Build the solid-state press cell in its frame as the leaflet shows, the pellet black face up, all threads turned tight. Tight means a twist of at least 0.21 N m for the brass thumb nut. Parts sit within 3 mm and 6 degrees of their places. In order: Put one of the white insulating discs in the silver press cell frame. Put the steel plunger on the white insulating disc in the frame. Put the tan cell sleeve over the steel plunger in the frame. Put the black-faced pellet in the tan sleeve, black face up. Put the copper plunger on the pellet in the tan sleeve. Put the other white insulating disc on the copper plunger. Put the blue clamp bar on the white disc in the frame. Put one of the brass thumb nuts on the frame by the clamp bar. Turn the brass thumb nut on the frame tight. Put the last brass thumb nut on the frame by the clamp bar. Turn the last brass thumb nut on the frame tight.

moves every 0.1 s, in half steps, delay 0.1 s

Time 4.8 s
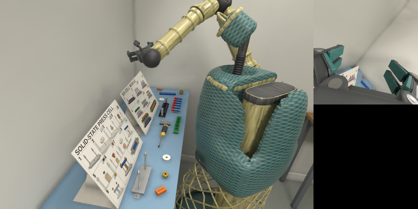C528 R477563533469507595588463531112e581499537

hold
B497500500
B488500500
B476500500
B465500500
B456500500
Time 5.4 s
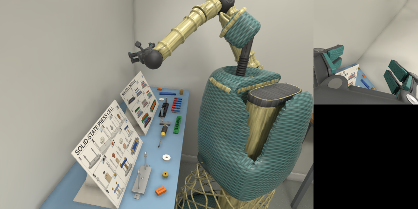C528 R481563527469507595588463531112e584499533

B447500500
B441500500
B437500500
B436500500
B436500500
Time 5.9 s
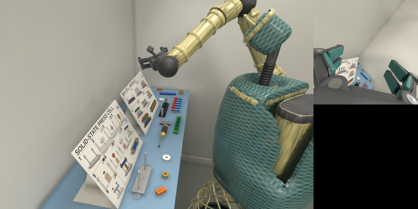C528 R497563499469507595588463531112e599499507

B438500500
B443500500
B451500500
B461500501
B471500501
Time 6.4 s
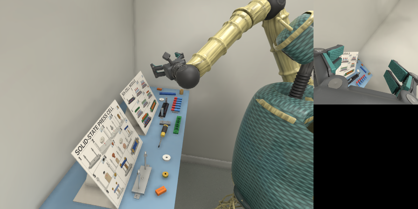C528 R513563473469507595588463531112e615499480

B482500500
B493500502
B498500512
B496500528
R498500496 B493500544
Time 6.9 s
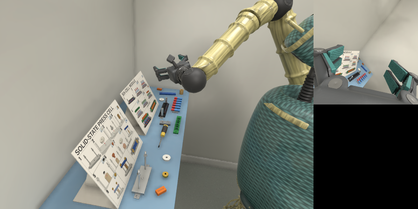C528 R514563465467507594587463534112e618499472

B491499557
R501500494 B490499564
B490499564
B490499559
R500498500 B491499550
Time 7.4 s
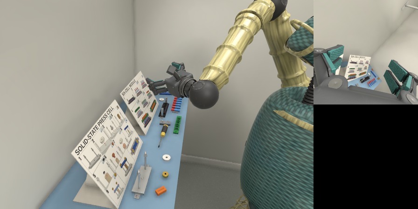C528 R506563430447507584577463552112e607499461

B494500536
B497500519
R499500506
R501500506
hold
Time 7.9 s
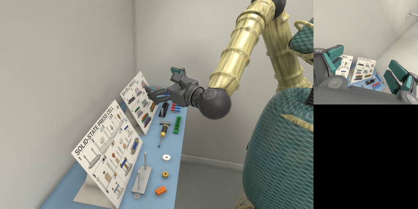C528 R506563415439507579572463559112e602499454

hold
hold
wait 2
R500504502500500498500
R498508502498498498500
R497510504498498496500e490508519
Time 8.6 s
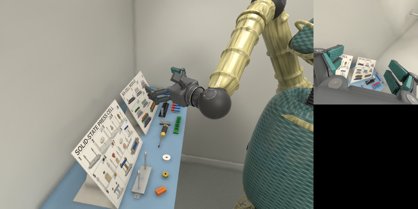C528 R506564416439508579572463559112e602499455

R497510506497498494500e487510526
R497514506497496494500e487510528
R497516506495496495500e486512530
R497520506495496495500e482516535
R495520509495494493500e482518537
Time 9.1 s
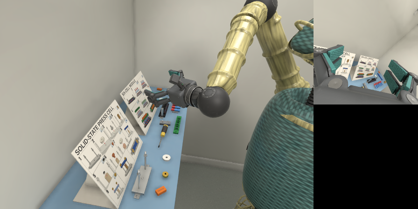C528 R505567418437514577568462562112e598502461

R495524511495494491500e481520541
R498526512495494491500e480522545
R498528512493494491500e476526547
R496530513493494491500e476530551
R496532513493492491500e477534553
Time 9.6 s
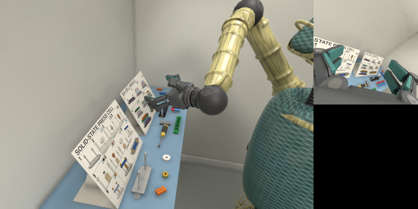C528 R504574421434523572561460568112e593508473

R496534513491492491500e475538558
R496534515491492489500e475542560
R498538516491492489500e476546562
R498540516491492489500e476550562
R498540516491490489500e476554562
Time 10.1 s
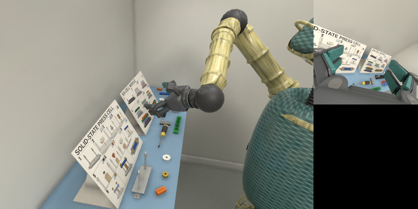C528 R503584424432536564551461576112e586519489

R500542516491490489500e478558563
R500542516489492489500e480562563
R502544516489492489500e480566563
R502544516489490491500e482570563
R502544518489490491500e484574563
